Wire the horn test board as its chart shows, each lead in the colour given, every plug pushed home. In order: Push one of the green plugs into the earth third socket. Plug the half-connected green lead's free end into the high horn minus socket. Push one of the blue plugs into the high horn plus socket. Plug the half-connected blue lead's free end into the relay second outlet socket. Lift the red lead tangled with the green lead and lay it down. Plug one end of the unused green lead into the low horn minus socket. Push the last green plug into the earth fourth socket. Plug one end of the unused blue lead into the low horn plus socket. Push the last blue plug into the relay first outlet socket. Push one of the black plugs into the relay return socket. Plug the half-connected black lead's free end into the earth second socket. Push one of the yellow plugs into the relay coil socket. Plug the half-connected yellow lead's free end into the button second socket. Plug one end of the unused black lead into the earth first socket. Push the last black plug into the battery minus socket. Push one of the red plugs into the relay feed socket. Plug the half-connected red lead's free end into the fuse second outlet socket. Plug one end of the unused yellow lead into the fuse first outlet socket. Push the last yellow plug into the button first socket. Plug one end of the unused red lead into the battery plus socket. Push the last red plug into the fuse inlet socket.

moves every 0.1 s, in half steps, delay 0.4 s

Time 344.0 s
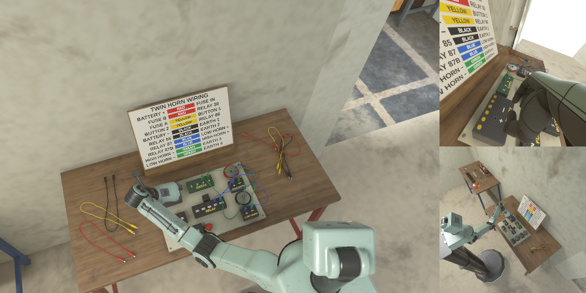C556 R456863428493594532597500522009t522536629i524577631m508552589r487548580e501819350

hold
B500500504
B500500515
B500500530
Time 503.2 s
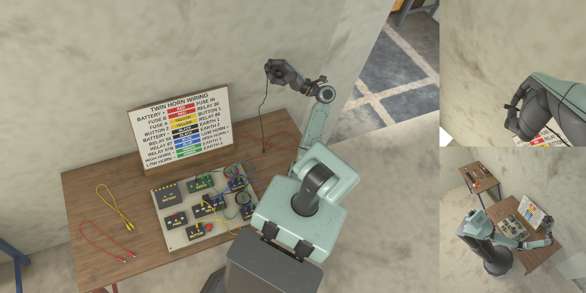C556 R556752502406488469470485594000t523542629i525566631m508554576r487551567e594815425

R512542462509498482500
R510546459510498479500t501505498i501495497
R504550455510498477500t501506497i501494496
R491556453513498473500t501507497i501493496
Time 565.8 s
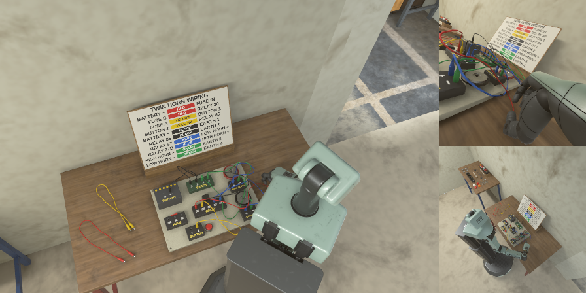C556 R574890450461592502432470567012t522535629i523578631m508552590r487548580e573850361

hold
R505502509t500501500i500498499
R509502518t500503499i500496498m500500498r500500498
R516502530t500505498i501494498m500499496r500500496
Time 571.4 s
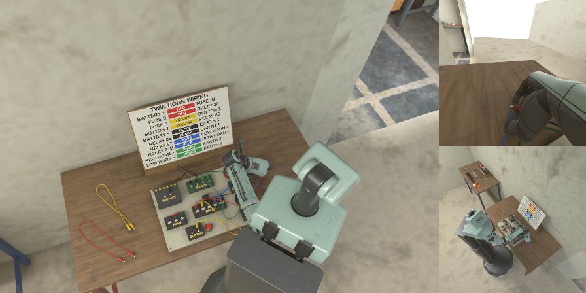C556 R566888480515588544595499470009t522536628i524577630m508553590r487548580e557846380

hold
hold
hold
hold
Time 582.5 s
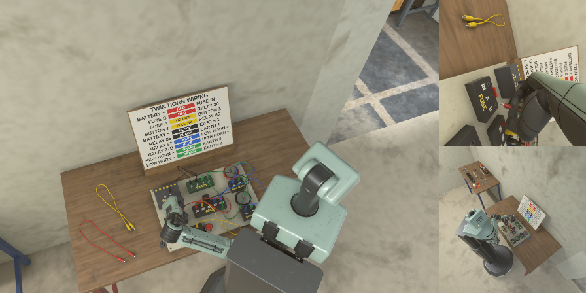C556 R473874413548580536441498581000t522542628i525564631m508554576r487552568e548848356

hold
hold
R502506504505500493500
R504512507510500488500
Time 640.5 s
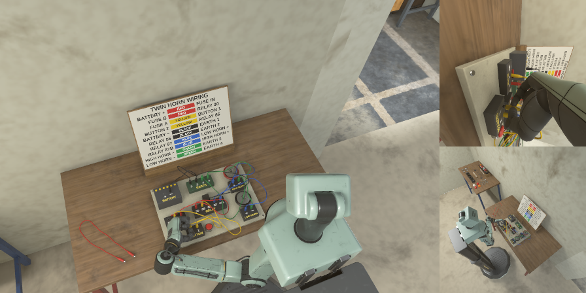C556 R483879396571557542453494588000t522544629i525566632m508554576r486551567e544850338

R502506495497500506500
R500506500497500506500
R497506504496500505500
R499506498
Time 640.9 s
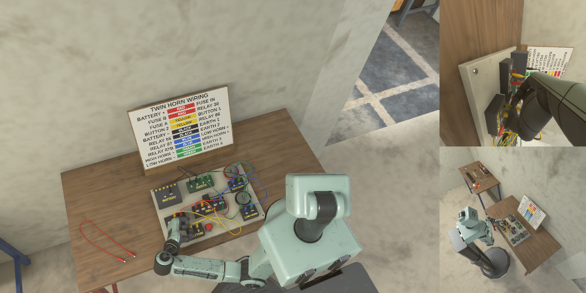C556 R483879396571556542453495588000t522544629i525566632m508554576r486551567e544850338

R502506495
R499506498
R498506501
hold
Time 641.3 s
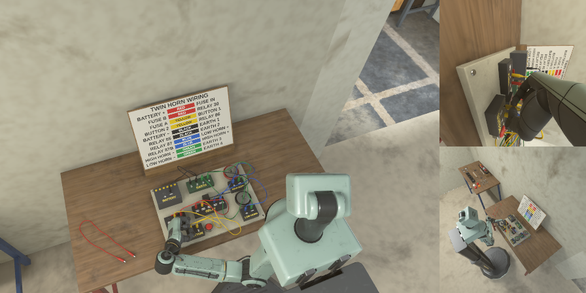C556 R483879396569560540453495588000t522544629i525566632m508554576r486551567e545850338

hold
R499506498
hold
hold
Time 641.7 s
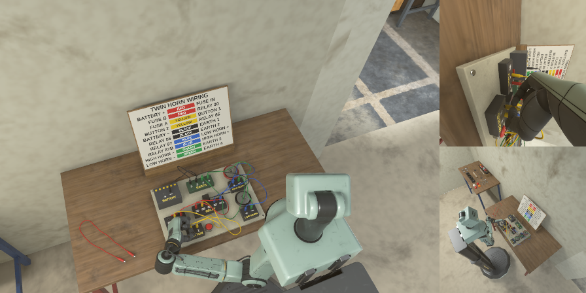C556 R483879396569560541453494588000t522544629i525566632m508554576r486551567e545850338

R501510497
R501514497
R502516499
R501516502
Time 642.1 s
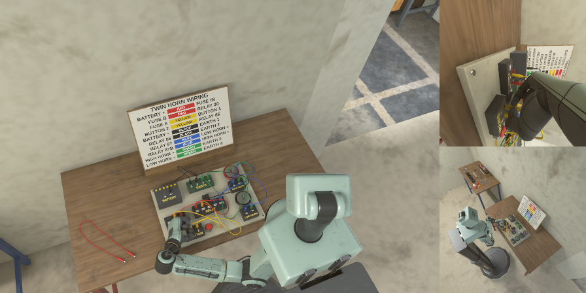C556 R483879396569560541453494588000t522544629i525566632m508554576r486551567e545850338

R500518500
R498520501t504523486
R497520499
R498518496
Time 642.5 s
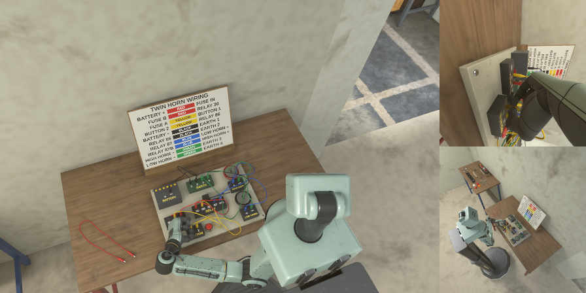C556 R483881396569560541453494588000t521544629i524566632m508554576r486551567e545850338

hold
R502514499
hold
hold
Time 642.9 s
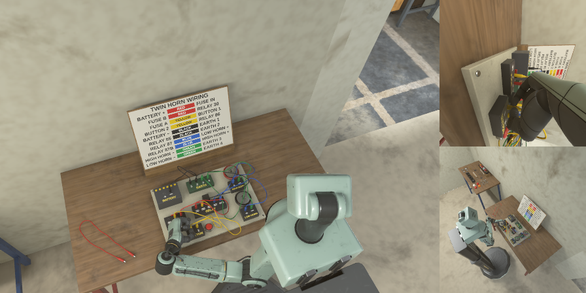C556 R483881396569560541453494588000t518545628i524567632m508554576r486551567e545850338

R500506500
R500500500
R500498500
R500496500
hold
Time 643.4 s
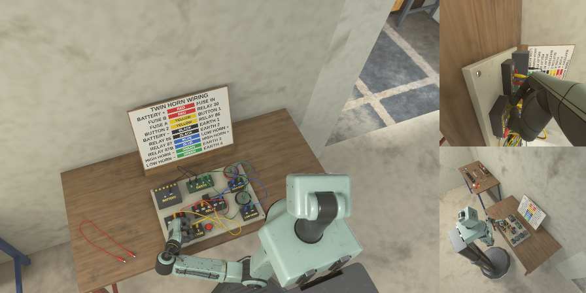C556 R483881396569560541453494588000t518545628i524567632m508554576r486551567e545850338

hold
R497502499t504517490i504481487
R497504499t501506497i501493496
Rt500499500i500501500
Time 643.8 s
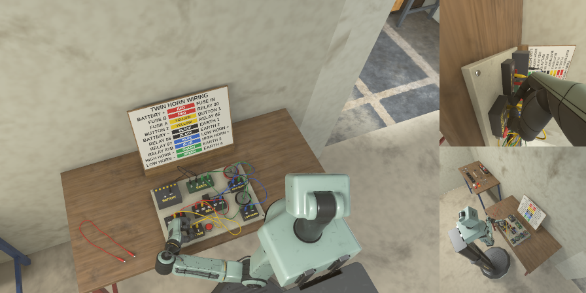C556 R483881396569560540453495588000t520544628i525566632m508554576r486551567e545850338

hold
R500504500t501499500i500501500
Rt501499500i500501500
R499498498t500497500i499503500
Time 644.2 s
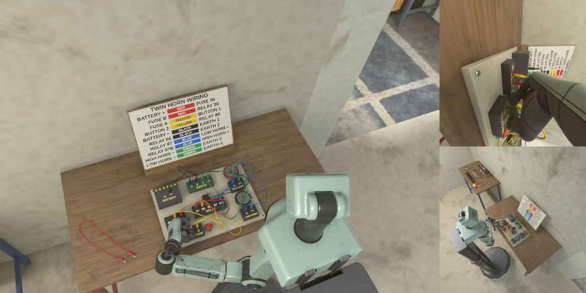C556 R483881396569560541453495588000t519544628i524567632m508554576r486551567e545850338

R495492496t501492501i499509499m500499504r500499504
R488478495497500504500t502492500i499510498m500499507r500499506
R482464491496500509500t502496500i499505499m500500507r500499506
R481450490495498512500t501500500i500501499m500500507r500499507
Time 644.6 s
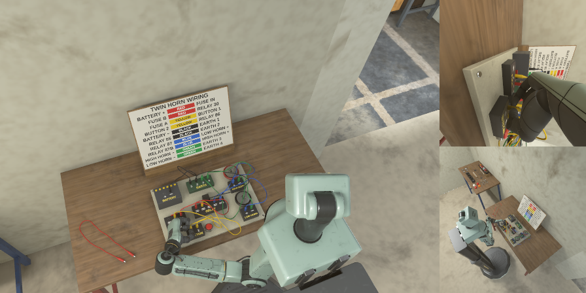C556 R482881396569560540453495588000t520542628i524569633m508554576r486551567e545850338

R481442490493498513500t501501500m500500506r500499506
R487452493493500513500m500499505r500499505
R491468496496500509500
R495484498497500504500
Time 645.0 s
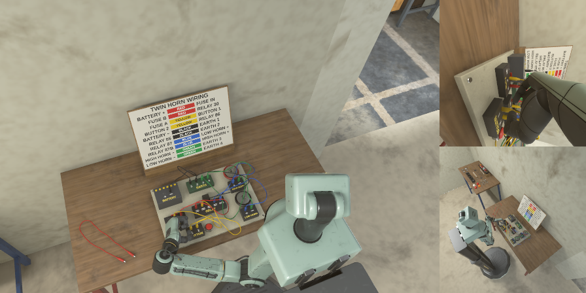C556 R479874394565565539452495588010t521536629i523577631m508553584r486550575e543849338

hold
hold
hold
R499490498499494503500
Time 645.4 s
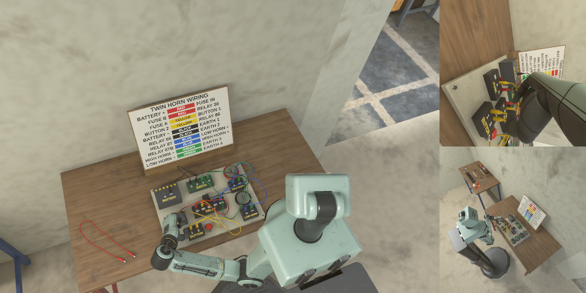C556 R476867392560571537452495588009t522536629i523577630m508552589r486549580e541849339

R495478496497488506500
R491462491492478511500
R485446488489470514500
R480434483484462517500
R471430479481456519500
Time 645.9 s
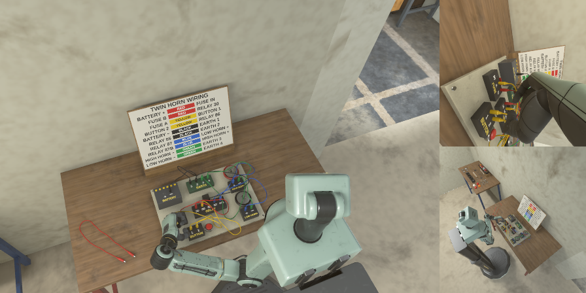C556 R476865392558572538450495586009t522536629i523577630m508552589r486549580e542849339

R459442469478454518500
R447458458477454516500
R433476449478456514500
R425490442477458512500
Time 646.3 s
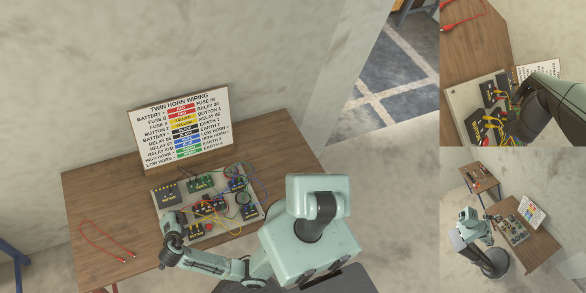C556 R471853389539582542431496572009t522536629i523577630m508552589r486549580e545850338

R420500438474458511500
R418502437473458509500
R416502438472456508500
R416504438471456504500
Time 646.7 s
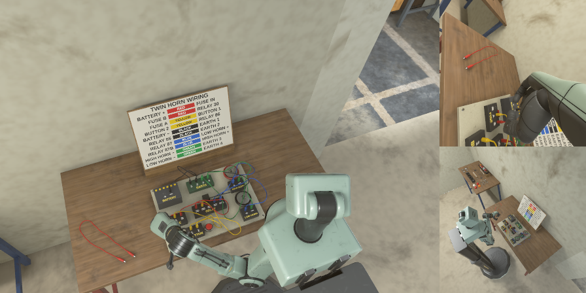C556 R458846379515591537411497545009t522536629i523577630m508552589r486549580e540849339

R419508439470458502500
R423514443470458500500
R433526449471456497500
R447540458470454495500
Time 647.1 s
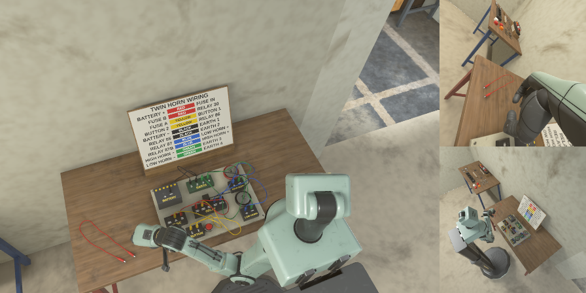C556 R439846364500598522401497514009t522536629i523577630m508552589r486549580e530847342

R460554471469456493500
R469564480470456491500
R476566483474460489500
R479564486477464490500
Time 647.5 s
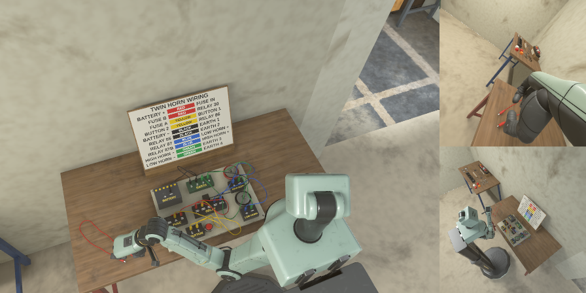C556 R423850351499600501402499481009t522536629i523577630m508552589r486549580e519843346

R482560487480466488500
R485552488485470488500
R486546489487472489500
R487544489487474489500
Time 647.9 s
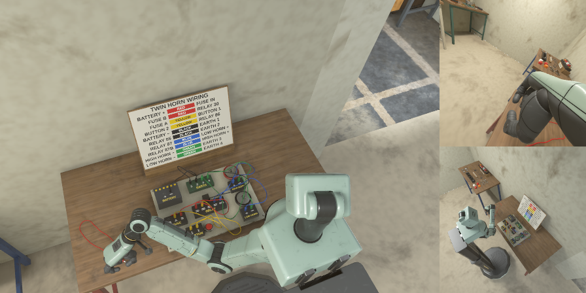C556 R417862345509598482413499451009t522536629i523577630m508552589r486549580e511839352

R488538490488478490500
R489532492491480491500
R489528492494482492500
R491528491494484492500
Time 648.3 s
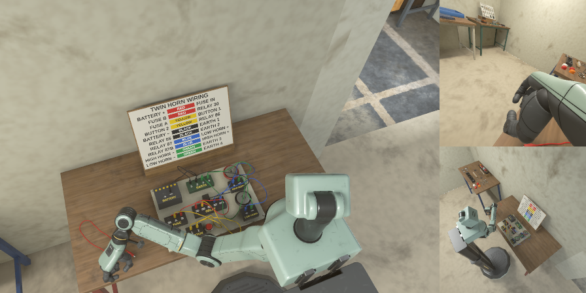C556 R414873342523594475427500432009t522536629i523577630m508552589r486549580e500831356

R493524495495486494500
R494516497498490496500
R499506498499494498500
R502502499
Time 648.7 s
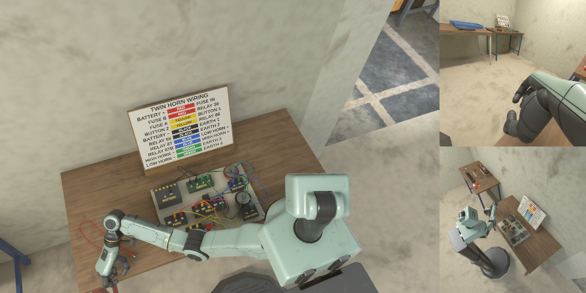C556 R412880340534590473438500421009t522536629i523577630m508552589r486549580e488822358

hold
hold
B502500500
B512500500
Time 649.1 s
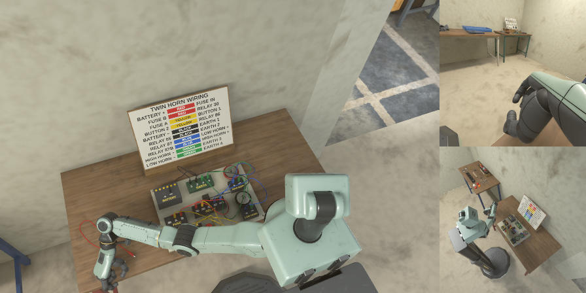C556 R412883339539588473444499417009t522536629i523577630m508552589r486549580e483817359

B526500500
B538500500
B545500500
B547500500
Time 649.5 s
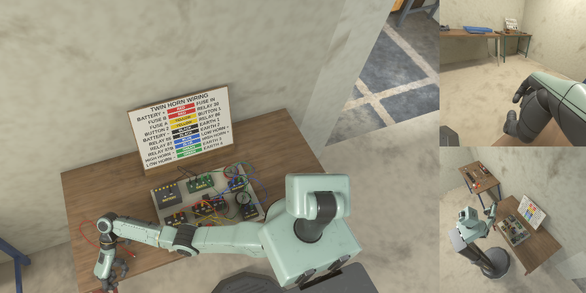C556 R412883340539588473444500417009t522536629i523577630m508552589r486549580e483817361

B542500500
B531500500
B517500500
hold
